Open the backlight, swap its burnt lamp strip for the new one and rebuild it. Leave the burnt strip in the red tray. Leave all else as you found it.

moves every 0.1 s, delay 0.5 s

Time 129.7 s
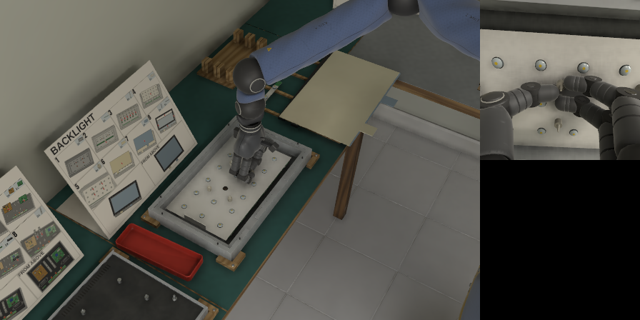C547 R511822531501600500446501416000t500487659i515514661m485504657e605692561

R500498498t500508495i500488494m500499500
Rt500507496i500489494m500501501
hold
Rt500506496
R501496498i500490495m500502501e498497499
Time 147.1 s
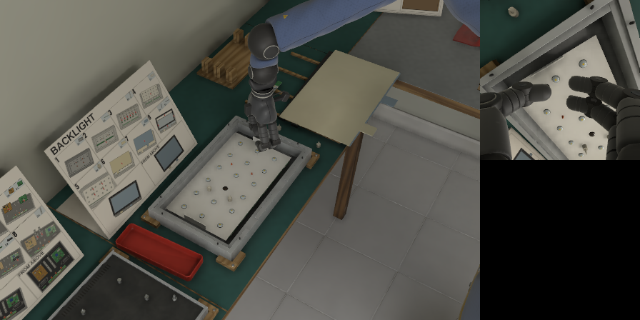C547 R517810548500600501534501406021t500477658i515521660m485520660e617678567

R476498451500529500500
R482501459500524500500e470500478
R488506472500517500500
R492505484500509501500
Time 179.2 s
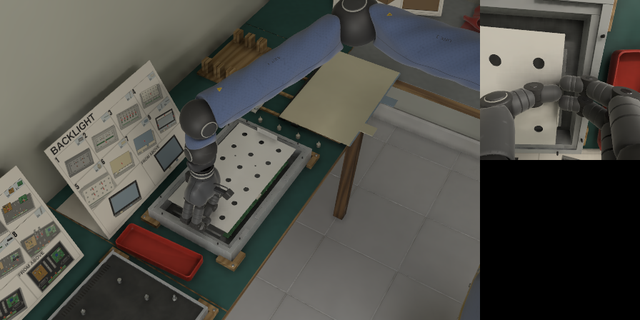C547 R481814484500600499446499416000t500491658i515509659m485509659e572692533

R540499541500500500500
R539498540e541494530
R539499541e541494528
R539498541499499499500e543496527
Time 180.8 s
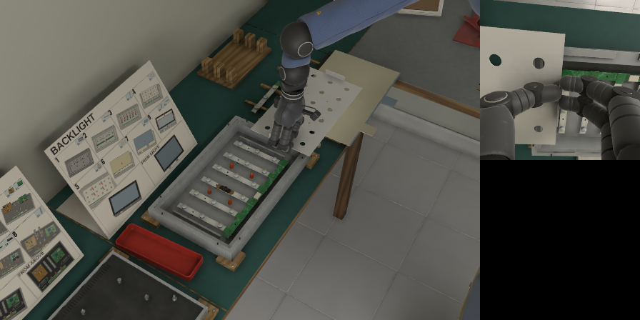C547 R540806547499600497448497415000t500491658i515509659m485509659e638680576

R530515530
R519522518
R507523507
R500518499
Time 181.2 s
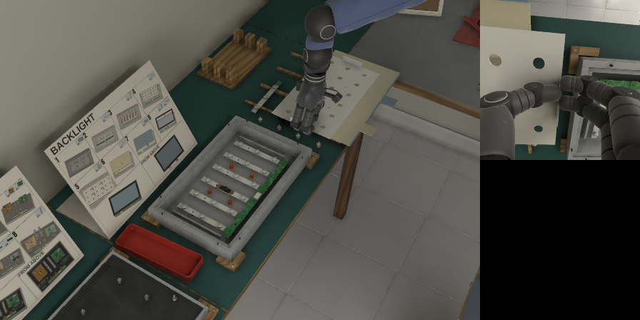C547 R556806565498600497448497415000t500491658i515509659m485509659e657679580

R500511498
R501506499
R501505499
hold
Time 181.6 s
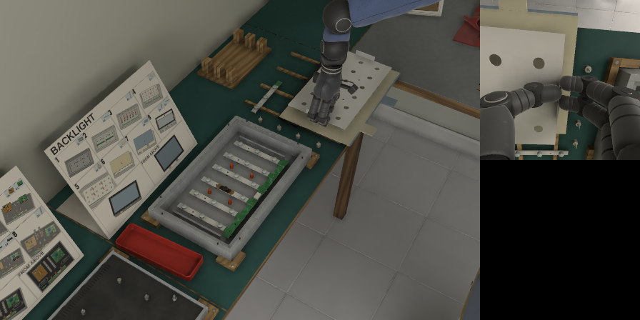C547 R568812577499600497447497415000t500491658i515509659m485509659e669682581

hold
R500498499500499501500
hold
hold
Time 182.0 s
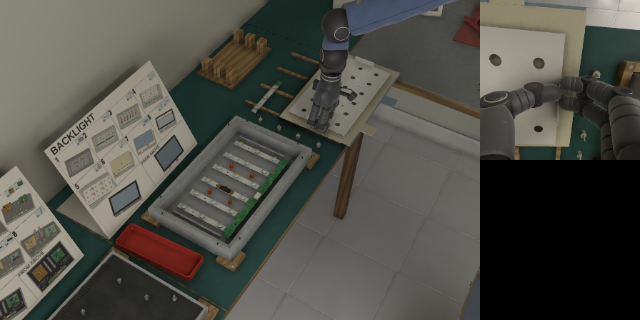C547 R569819578499600497447497415000t500491658i515509659m485509659e668685581

Rt500513491i500489493m500489494
Rt500505497i500496498m500496498
Rt500499500i500501500m500501500
Rt500498500i500502500m500502500
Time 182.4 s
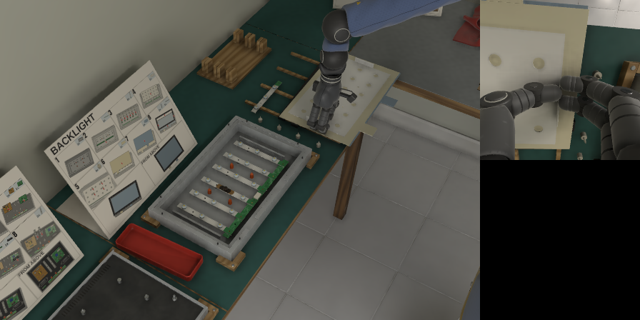C547 R568820578499600497448497415000t500491658i515509659m485509659e668686581

Rt500497500i500504500m500503500
Rt500496500i500505500m500504500
Rt500493500i500506500m500507500
Rm500505500
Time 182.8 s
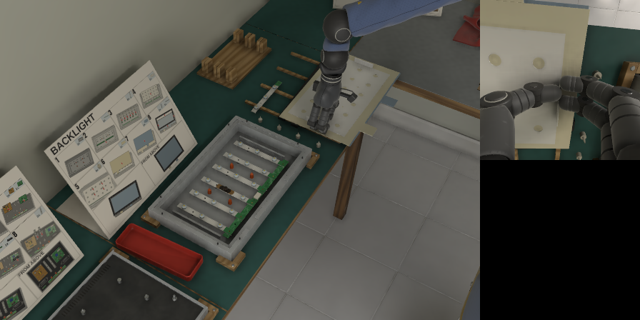C547 R568820578498600497448497415000t500490658i515509659m485509659e668686581

hold
Rt500499500
hold
hold
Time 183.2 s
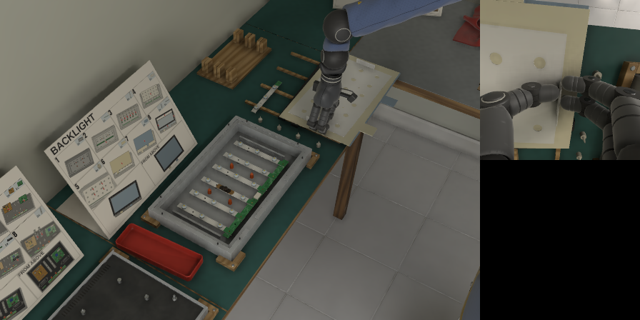C547 R568820578498600497448497415003t500487658i515512659m485512660e668686581

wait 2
R500497498
R500495498
R501492499
R501486499
R500479499
R499470498
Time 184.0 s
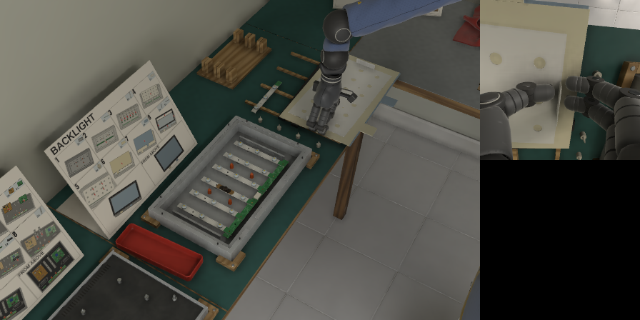C547 R568820578498600497448497415013t500481658i515517660m485517660e668686581

R500464498
R500466498
R500474499
R500486499
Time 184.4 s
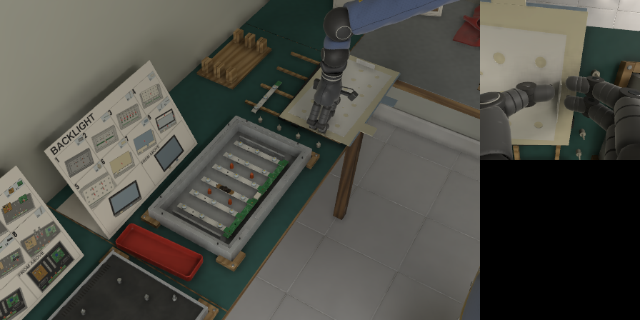C547 R569817578498600497448497415013t500481658i515517660m485517660e669685581

hold
hold
hold
Rt500500501i500501501m500500501
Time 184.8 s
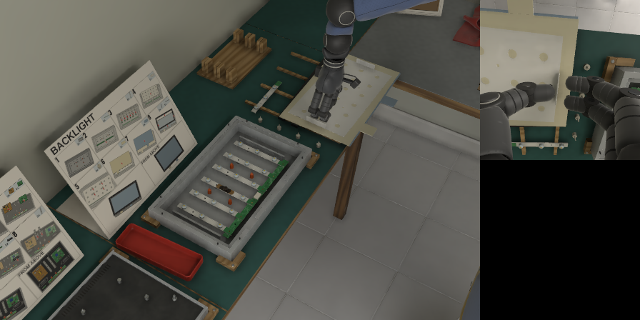C547 R569804578498600498448497415013t500481658i515517660m485517660e672680581

Rt500492508i500509508m500509508
Rt500469520i500531519m500531519
Rt500445519i500550519m500550519
Rt500443510i500557510m500557510
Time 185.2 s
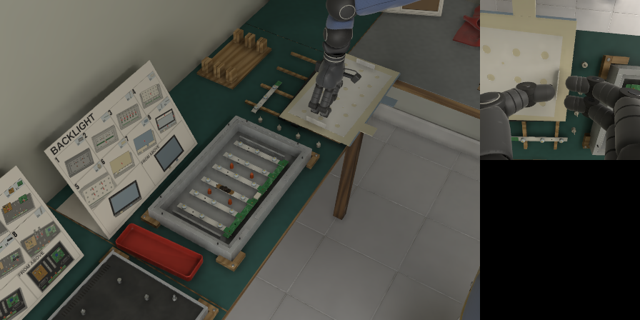C547 R568801578498600497448497415013t500481658i515517660m485517660e673679581

Rt500457499i500540501
Rt500478496i500521498m500522497
Rt500490497i500512497m500512497
Ri500507498
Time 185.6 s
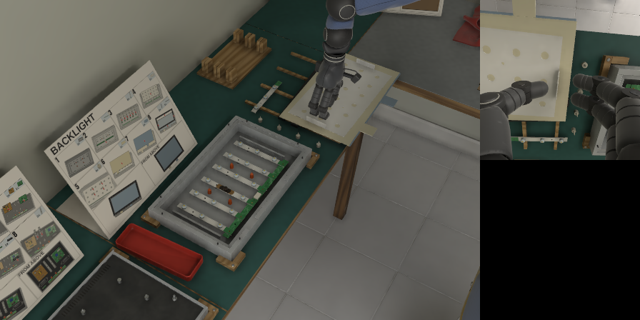C547 R569801578498600497448497415050t500463674i515536674m485536674e672679581

Rm500504499
R499498497t500505500i500496500m500496500
R493498491t500513500i500488500m500488500
R485498483t500512500i500488500m500488500
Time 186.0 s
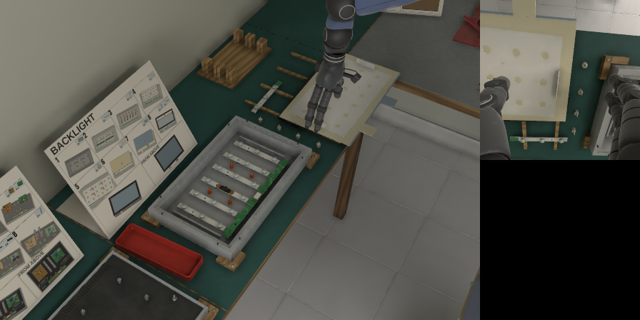C547 R568801578498600497448497415152t500410677i515585679m485585679e672679581

R474498474t500510500i500489500m500489500e469498497
R466499465501500499500t500507500i500489500m500489500
R459499458t500506500i500489500m500489500
R457499456t500506500i500489500m500489500
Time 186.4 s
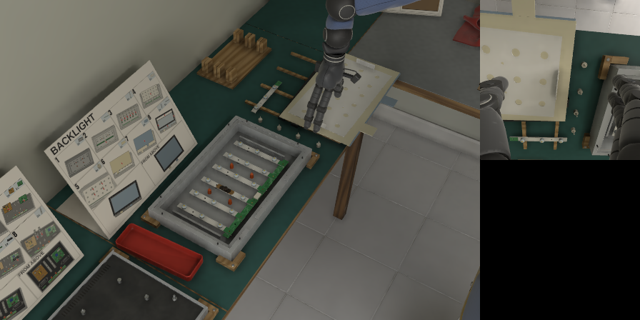C547 R568801577498600497448497415152t500411677i515587678m485587678e672679581

R456498455500501500500t500507500i500489500m500489500e449501489
R455498454t500507500i500489500m500489500
R454498454501500500500t500508500i500489500m500489500
R455499453t500509500i500488500m500489500
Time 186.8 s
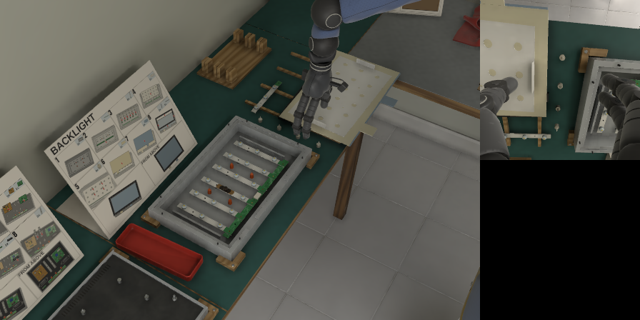C547 R556801566499600498448498415124t500425677i515571678m485571678e661678580

R454499453501500500500t500509500i500488500m500489500e446504479
R455499454t500509500i500488500m500488500e445492475
R455498454t500509500i500488500m500488500e444487471
R455497455501500500500t500509500i500488500m500488500e447492470
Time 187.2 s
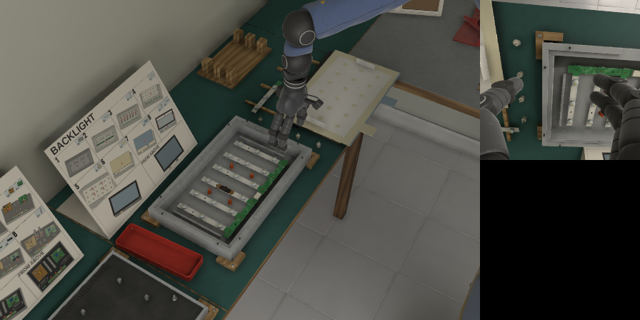C547 R538801548500600498447498415102t500433677i515558678m485558678e640678576

R459502458t500511500i500488500m500488500e453504471
R464506463t500511500i500487500m500487500e459509473
R478513476t500512500i500487500m500487500
R489516488t500512500i500487500m500487500
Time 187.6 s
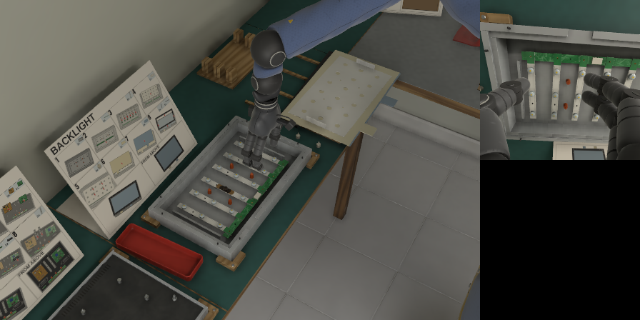C547 R518802529500600499447500415078t500444677i515544678m485544678e616678567

R499515497t500513500i500494500m500493500
Rt500513500i500494500m500494500
Rt500513500m500496500
Rt500502499i500498499m500498499
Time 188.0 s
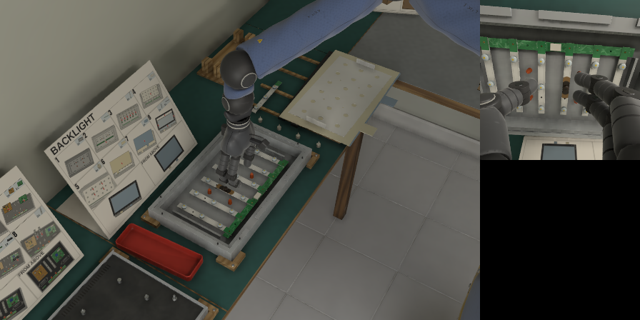C547 R502803513501600500447501415050t500456677i515529678m485530678e596677555

Rt500507498i500493498m500493498
R500500499t500505500i500499500m500499500
R500506499t500508498i500495499m500495499
R501514499501501500500t500514495i500490496m500490496
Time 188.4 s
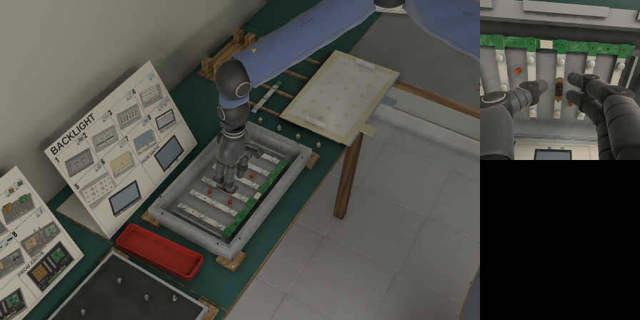C547 R500808512501600500447500415025t500472677i515519679m485520679e592681552

R501520499t500501500i500502500m500502500
R501521499t500497502
R500517498
R501511498
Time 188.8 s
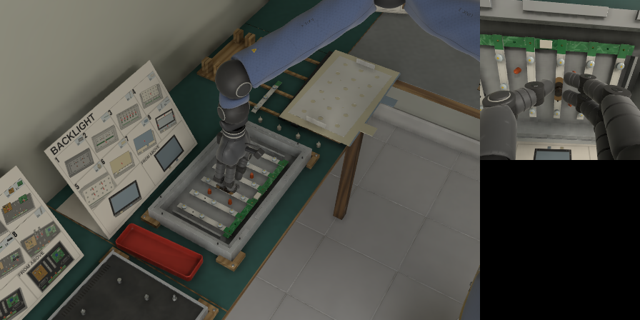C547 R500808512500600500447500415013t500480676i515515678m485515678e592681552

R501505499
hold
hold
hold
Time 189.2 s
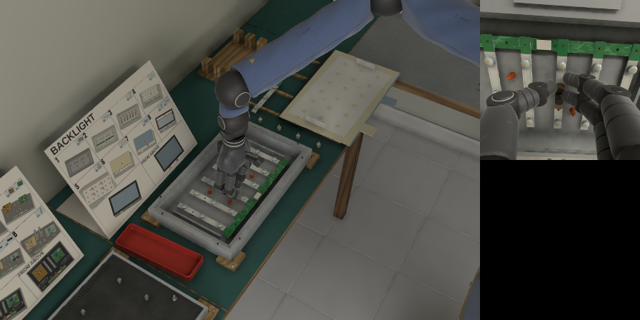C547 R500817512501600501446501416009t500483676i515515677m485515677e591686552

Rt500504501i500496501m500496501
hold
Rt500505500i500496500m500495500
Rt500506500i500494500m500494500
Rt500506500i500494500m500494500
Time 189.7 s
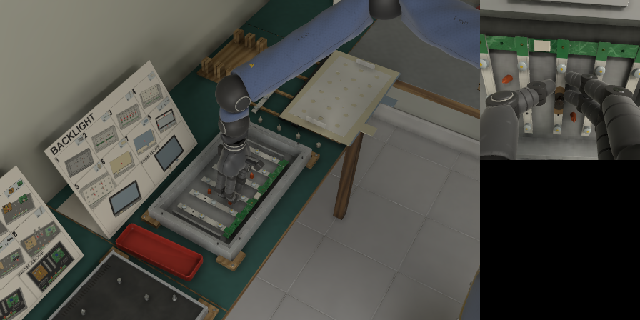C547 R500819512500600501446501416012t500482676i515516677m485517678e591688551

Rm500494500
Rt500506498i500495498m500495498
Rt500510495i500491496m500491496
Rt500514493i500488494m500488494
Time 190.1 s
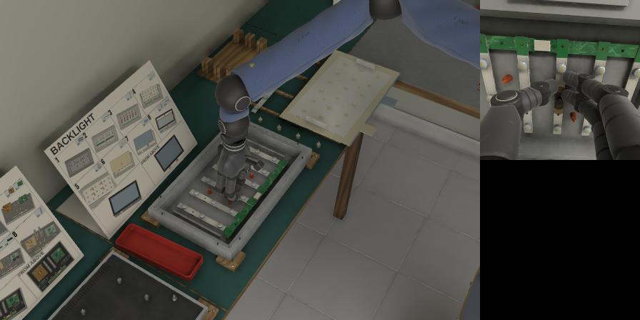C547 R500819512500600501446501416004t500486677i515513678m485513678e591688551

hold
R501498499
R501496499
R500493499
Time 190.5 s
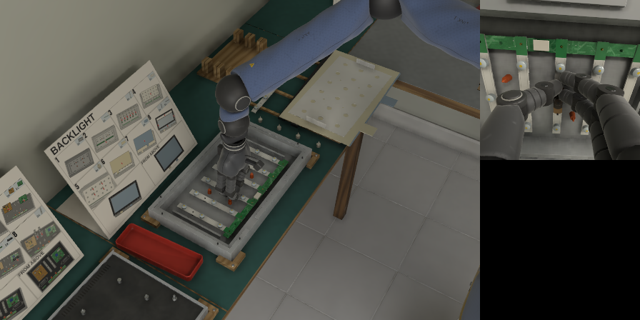C547 R500819511500600501446501416000t500492677i515509679m485509679e591688551

R501490499
R501485499
R500477498e500487500
R493472491e493483495
R483473479500499500500
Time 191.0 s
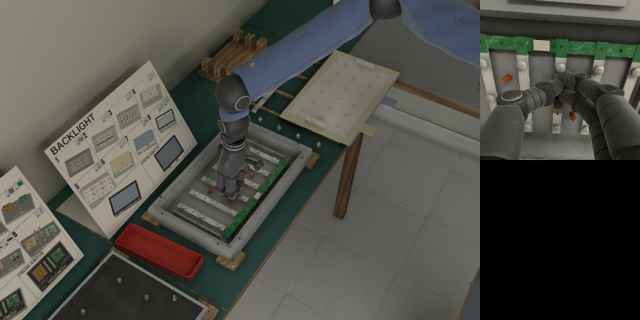C547 R500818511500600500446501416000t500492676i515509679m485509679e591688551

R474481466
R467490460500498499500
R464497455e460503462
R463499454500498500500
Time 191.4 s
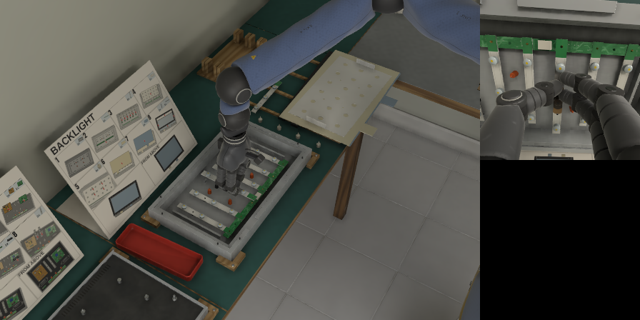C547 R500811512500600501446501416000t500492676i515509678m485509678e592684552

R463498455501498501500
R464499455500497501500
R464499455
R463499455501498501500e466507451
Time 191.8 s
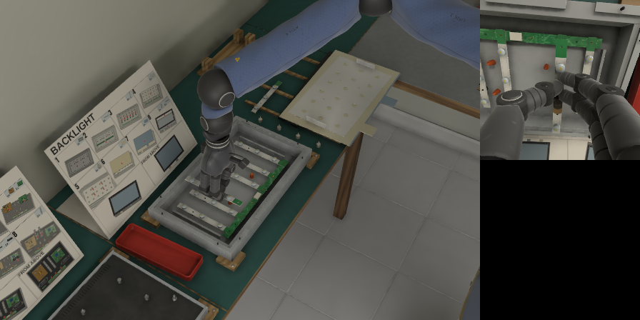C547 R489805498501600500448501414000t500492676i515509678m485509678e582681544

R464500456501498501500e467506449
R467504459500498501500e472508451
R476510471500499501500e481512462
R488519483
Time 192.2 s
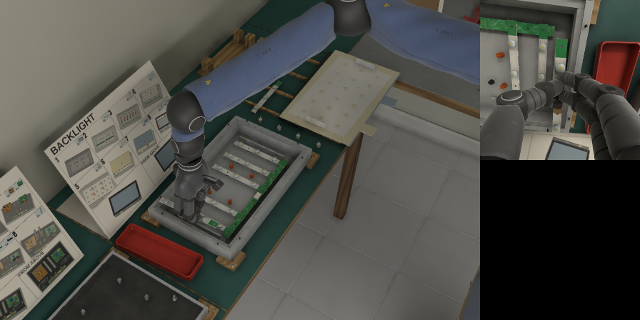C547 R473805480501600500451500413000t500492676i515509678m485509678e566682527

R496518494
hold
hold
hold
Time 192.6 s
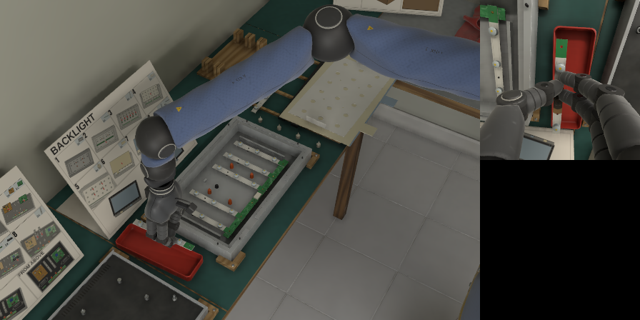C547 R458807463501600500453500412000t500492676i515509678m485509678e553684507

hold
hold
R501500499
hold
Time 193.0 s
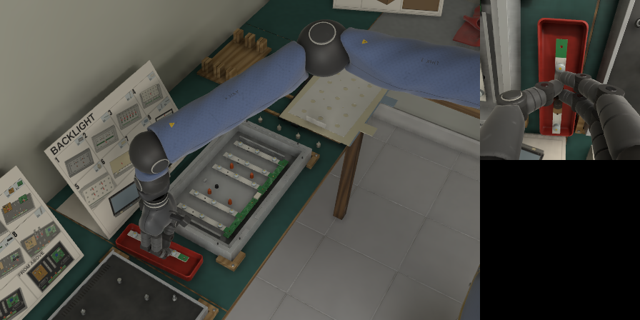C547 R456813460501600500453500412000t500492676i515509678m485509678e550689501

hold
hold
R501505498
R501512497
R501514497
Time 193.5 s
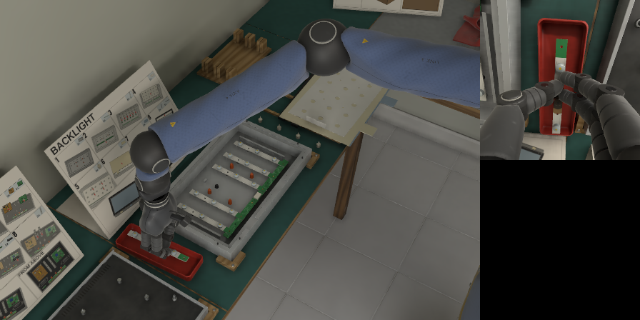C547 R456813460500600500453500412000t500492676i515509678m485509678e550689501

R501511498
R501509500
R501508500
R500505499
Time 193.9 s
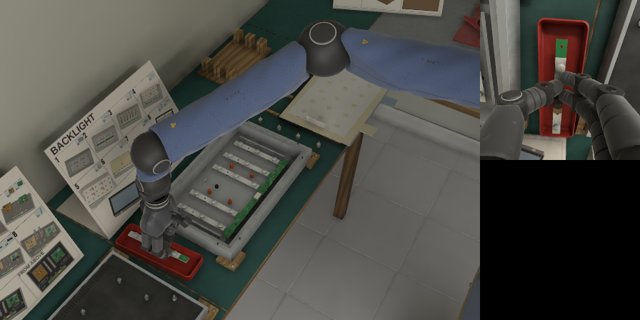C547 R456814460500600500453500412000t500492676i515509678m485509678e550690501

hold
hold
Rt500513493
Rt500508495i500493496m500493496
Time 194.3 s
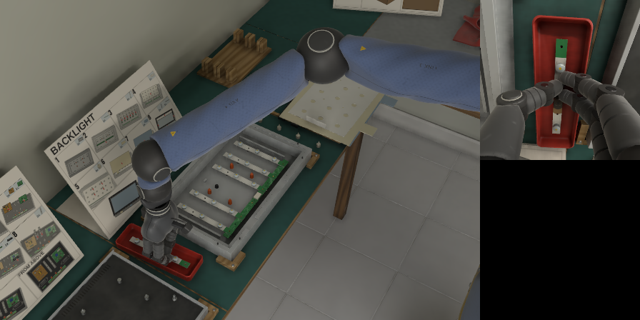C547 R457820460501600500453500412000t500492676i515509678m485509678e550694500

Rt500498499i500502499m500502499
R501500499501499500500t500491500i500508500m500508500
Rt500490501i500510501m500510501
Rt500492501i500511502m500511502
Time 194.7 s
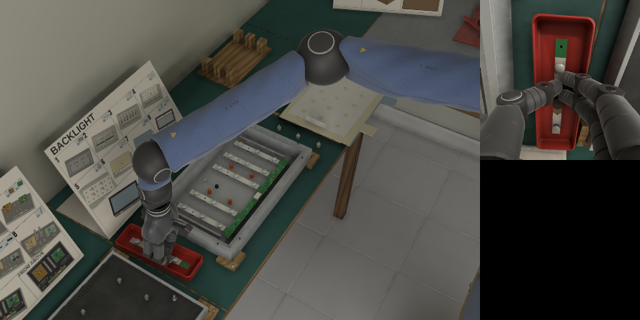C547 R457820460500600500453500412000t500492677i515509678m485509678e550695500

Rt500495500i500509501m500509501
Ri500508501m500508501
Rt500496501i500508502m500508502
Rm500508502
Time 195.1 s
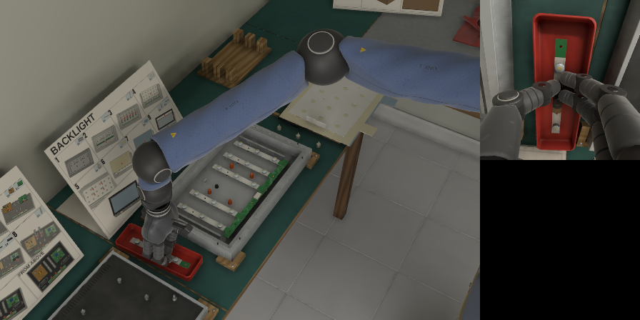C547 R457821460500600500454500411001t500487676i515510677m485510677e550695500

R500500497t500499500i500503501m500503501
R500498497t500504499i500499500m500499500
R500494497t500507497i500496499m500496499
R500485498t500507498
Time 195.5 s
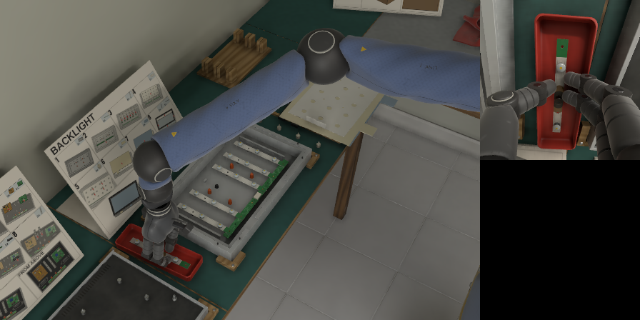C547 R457820460500600500454500411009t500483676i515515676m485515676e550694500

R501474499t500496502i500503502m500503502
R503460503500499500500i500504502m500504502
R507453509500497500500
R516463528500492500500e512456523
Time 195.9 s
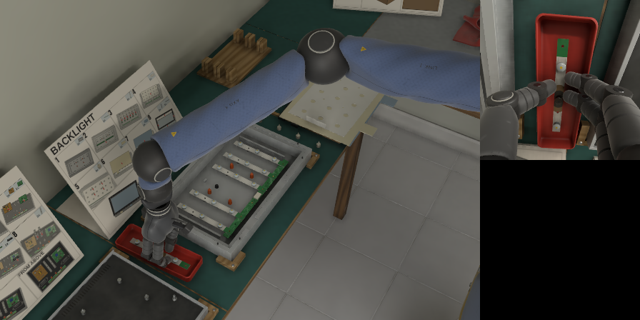C547 R457820460500600500454500411008t500484675i515515677m485515677e550694500

R527479547500487499500e520462535
R534491560500484499500e528476545
R534498560499484499500e531494547
R534500560499483499500e533498546
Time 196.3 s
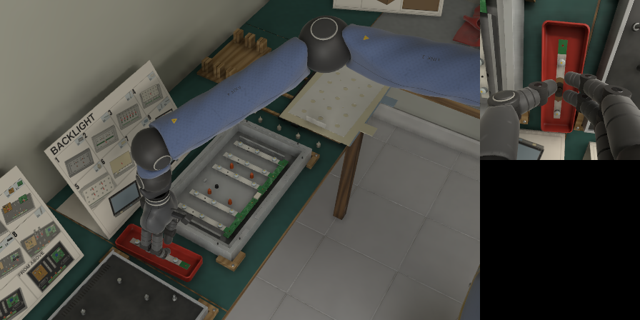C547 R457808461500600501455500411010t500483676i515516678m485516678e551688503

R534499559500483499500e533494541
R534498559500483499500e533490537
R534498559500483500500e533492535
R534498560500484500500e535491534
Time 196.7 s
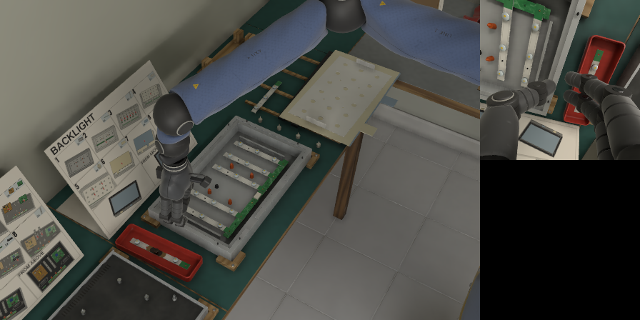C547 R468800480499600501472501404012t500482677i515517678m485517678e560673518

R533499558500484500500e534492530
R534499559500483500500e533491527
R534498560501483499500e533491525
R534498560501483499500
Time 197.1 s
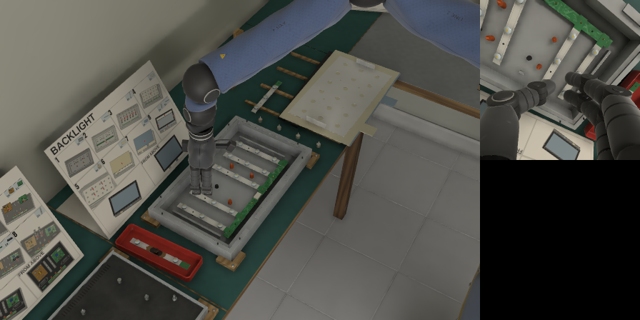C547 R482800505500600500497500400012t500482677i515517678m485517678e575670536

R534498559500483500500e535502525
R534498559500484500500e539511527
R533498559501484500500e537513524
R533499559501483500500e535512521
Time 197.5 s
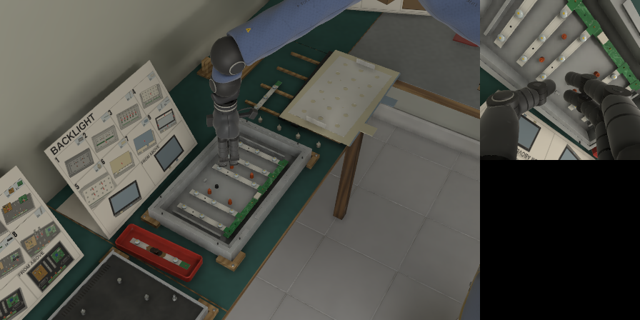C547 R496800530499600500521500402012t500482677i515517678m485517678e591665550

R533498559501483500500e534512519
R534499558501484500500
R534499559501483500500e529511514
R533497559500483500500e526512512
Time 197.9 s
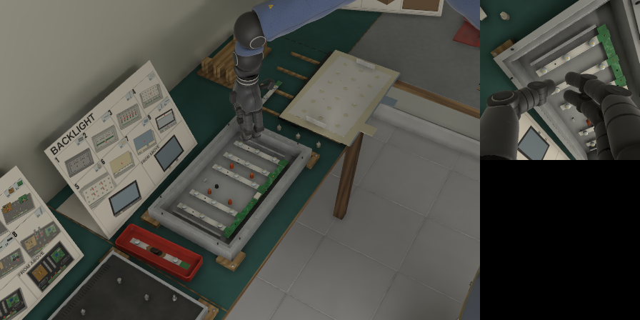C547 R510800555500600500544500410012t500482677i515517678m485517678e607664561

R533498559500484500500e520511509
R529498560501484500500e516513507
R522498560502484500500e505514503
R498499552502489500500e475514492
